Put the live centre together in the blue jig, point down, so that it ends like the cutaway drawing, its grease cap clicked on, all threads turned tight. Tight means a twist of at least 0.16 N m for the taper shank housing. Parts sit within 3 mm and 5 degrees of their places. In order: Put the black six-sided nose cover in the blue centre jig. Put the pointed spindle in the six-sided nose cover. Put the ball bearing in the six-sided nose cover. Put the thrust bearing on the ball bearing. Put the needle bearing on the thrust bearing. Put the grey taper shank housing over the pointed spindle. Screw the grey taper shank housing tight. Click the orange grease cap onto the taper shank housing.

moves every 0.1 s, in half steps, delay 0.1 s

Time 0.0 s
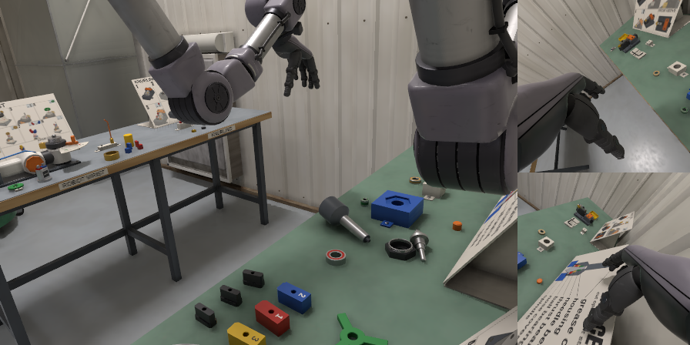C521 R621546405500600500566500575096t515488623i526605624m505606625r484606622l460602603e550533341 L524541501500600500434500425096t515512623i526395624m505394625r484394622l460398603e471530422

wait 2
Rr501490501l500498501
Rr504458494l505476507
Rr505437467l511447495
Rr503450447l512440467
Rr501479458l507463454
Rr500498478l501491467
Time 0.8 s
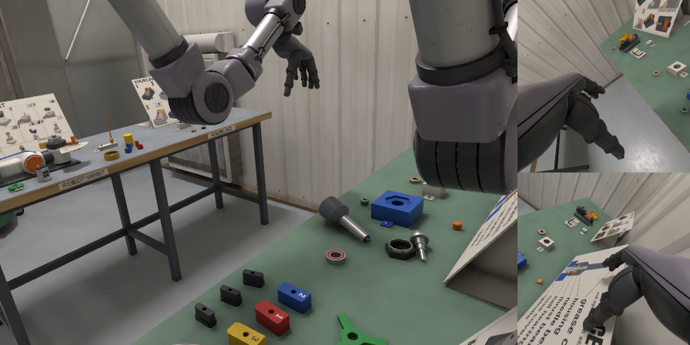C521 R621546405500600500566500575096t515488623i526605624m505606625r489542589l472547597e550533341 L524541501500600500434500425096t515512623i526395624m505394625r484394622l460398603e471530422

Rr500500492l499502485
Rr500500496l500501494
R500488500t500504501i500497501m500496500
R500470500t500507501i499493501m500493500
R500468500t500509501i499490501m500490500
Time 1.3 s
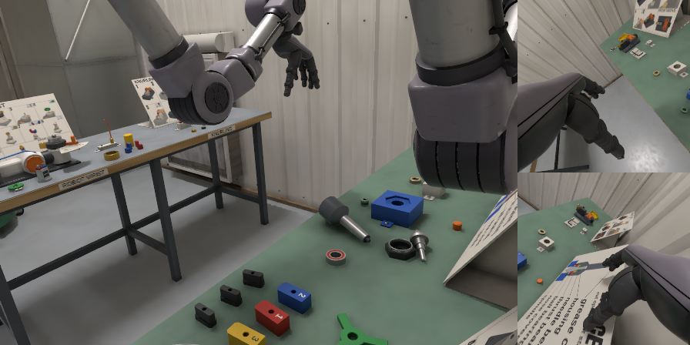C521 R621544405500600500566500575096t515490624i526604625m505604625r489540566l473537560e551533342 L524541501500600500434500425096t515512623i526395624m505394625r484394622l460398603e471530422

R500482500t500510500i499490500m500490500
Rt500510500i499491500m500489500
Rt500502500i500501500m500499500
Rt500513500i500494500m500493499r500500498l500500498
Rt500504500i500499500m500498500r500500499l500500499 B500501502
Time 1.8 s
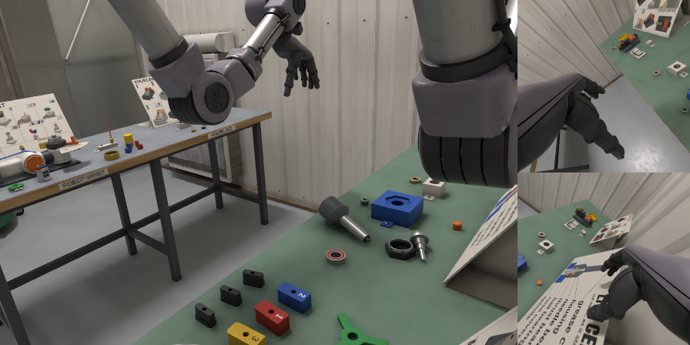C521 R621540405500600500566500575075t515502624i525592626m505592625r489540566l473537560e552532342 L524541501500600500434500425096t515512623i526395624m505394625r484394622l460398603e471530422

Ri500497499m500496500 B500504513
Ri500499500r500500501l500500501 B500508531
Ri500498500 B500513549
B500516560
B500517563
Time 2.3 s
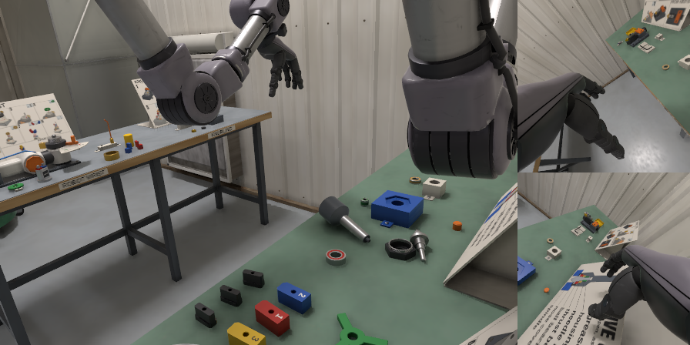C521 R612540423500600500558500581066t515507624i524587626m505587625r489540566l473537560e549532356 L506541507500600500442500419096t515512623i526395624m505394625r484394622l460398603e459530424

B500516559
B500513549
B500509533
B500504516
B501503514
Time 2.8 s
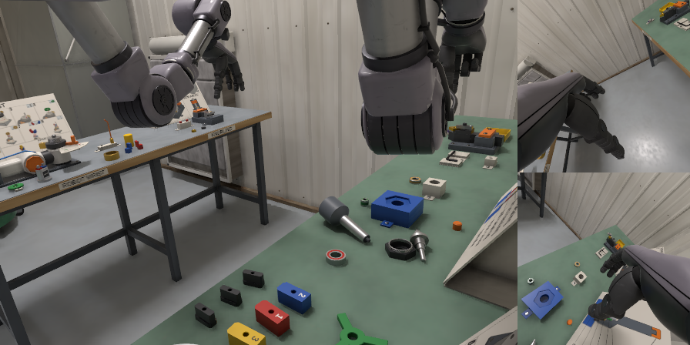C521 R593541449500600500544500590066t515507624i524587626m505587625r489540566l473537560e543532370 L474541515500600500456500410096t515512623i526395624m505394625r484394622l460398603e444530425

B503506526
B504512545
B504516559
B504517564
B505515560
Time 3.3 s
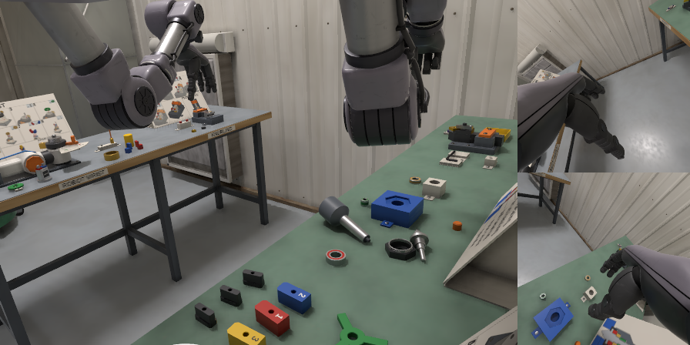C521 R575540470500600500531500595066t515507624i524587626m505587625r489540566l473537560e536532387 L447541518500600500469500405096t515512623i526395624m505394625r484394622l460398603e429530424

B504513551
B503509535
B501504516
B502503513
B504505525
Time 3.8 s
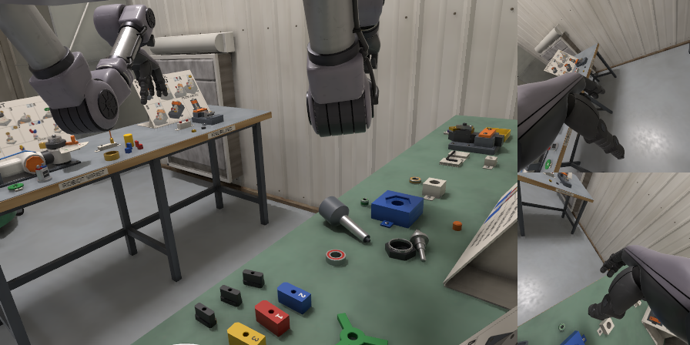C521 R555541487500600500518500598066t515507624i524587626m505587625r489540566l473537560e529532397 L422541517500600500482500402096t515512623i526395624m505394625r484394622l460398603e419530423

B506510544
B508513558
B509515563
B509514562
B508512554
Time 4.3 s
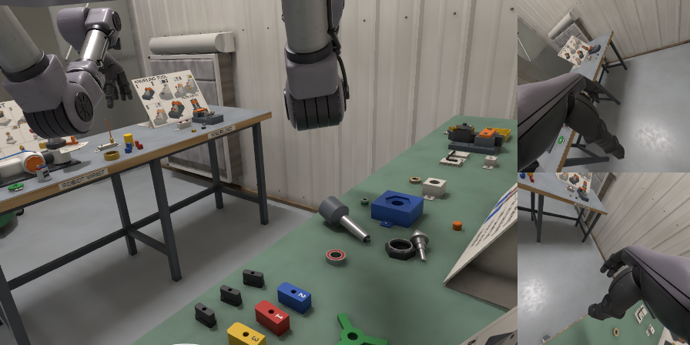C521 R531541504500600500502500600066t515507624i524587626m505587625r489540566l473537560e519532412 L395541514500600500498500400096t515512623i526395624m505394625r484394622l460398603e406530420

B505508538
R504500499 B502504518
hold
hold
hold
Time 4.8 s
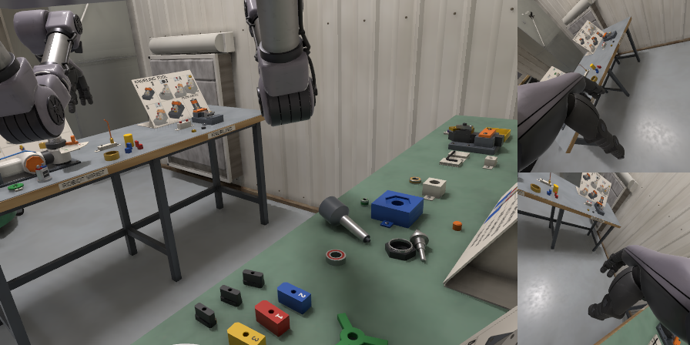C521 R511541515500600500490500600066t515507624i524587626m505587625r489540566l473537560e510532421 L375541508500600500510500400096t515512623i526395624m505394625r484394622l460398603e396530416

hold
hold
R511512479500484500500
R524526457500468500500
R539540434500452500500
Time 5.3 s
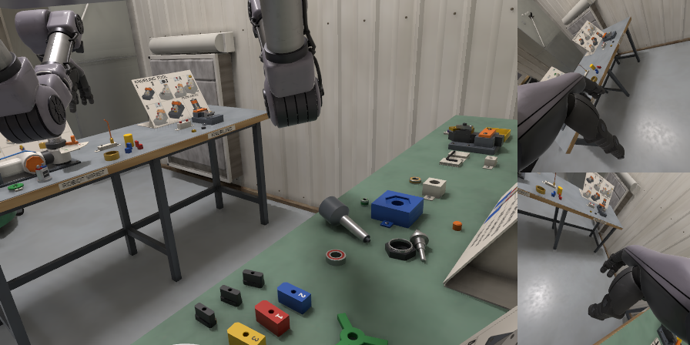C521 R512542512500600500483500599066t515507624i524587626m505587625r489540566l473537560e512533420 L375541509500600500509500400096t515512623i526395624m505394625r484394622l460398603e397530416

R545546425500444500500
R547550416500438500500
R546552414499436502500
R546550414499436502500
R546550414499436502500
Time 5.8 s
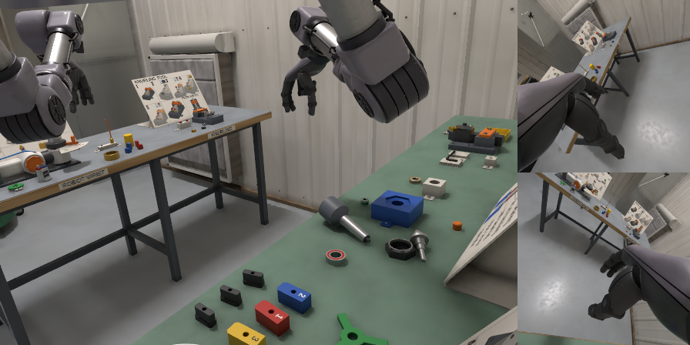C521 R525556490501600500432501573066t515507624i524587626m505587625r489540566l473537560e555522395 L375541509500600500509500400096t515512623i526395624m505394625r484394622l460398603e397530416

R546550414499436502500
R548550413499436502500
R549550415499436502500
R547550418500436502500
R547552416500436502500
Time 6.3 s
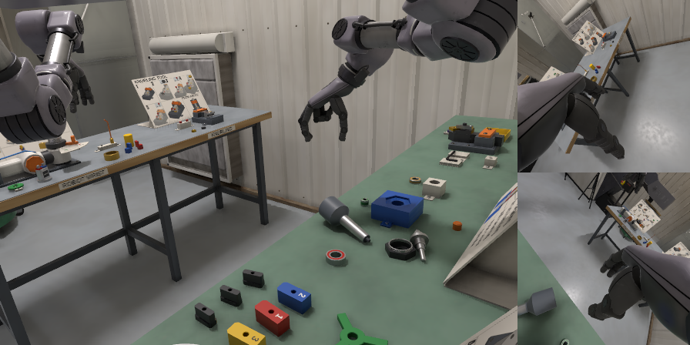C521 R537569468501600501403500525066t515507624i524587626m505587625r489540566l473537560e575503387 L375541509500600500509500400096t515512623i526395624m505394625r484394622l460398603e397530416

R548552413498436500500
R548550413498436500500
R546550414498436500500
R546550414498436500500
R547552416498438500500
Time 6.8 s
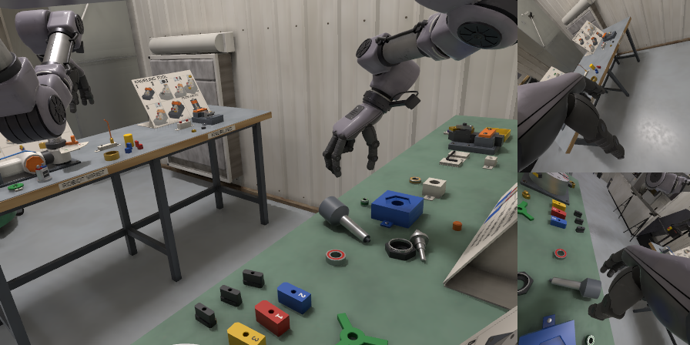C521 R548581448500600501403500474066t515507624i524587626m505587625r489540566l473537560e576501384 L375541509500600500509500400096t515512623i526395624m505394625r484394622l460398603e397530416

R548552413498436499500
R547550416500436498500
R543548419500438498500
R541544426498444499500
R532536438498454500500
